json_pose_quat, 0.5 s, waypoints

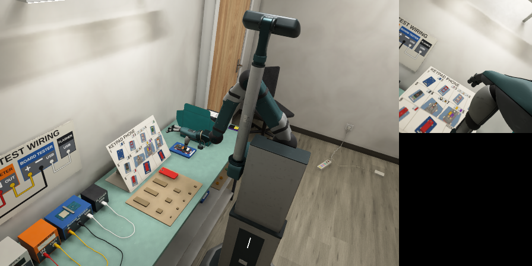R -25 544 288, -19 60 -77, 7 80 60, 96, tips 15 -22 118, 22 116 118, 4 116 119. Base. Camera -1076 -69 1150, 76 34 -55, 46 -88 9
{"arm": {"position": [-0.025, 0.544, 0.288], "rotation": [0.104, -0.004, -0.942, -0.319], "gripper": 0.096, "thumb": [0.015, -0.022, 0.118], "index": [0.022, 0.116, 0.118], "middle": [0.004, 0.116, 0.119]}, "base": [0.000, 0.000, 0.000]}

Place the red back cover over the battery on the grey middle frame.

{"arm": {"position": [-0.004, 0.584, 0.091], "rotation": [0.044, -0.014, -0.998, -0.043], "thumb": [0.015, -0.023, 0.118]}}
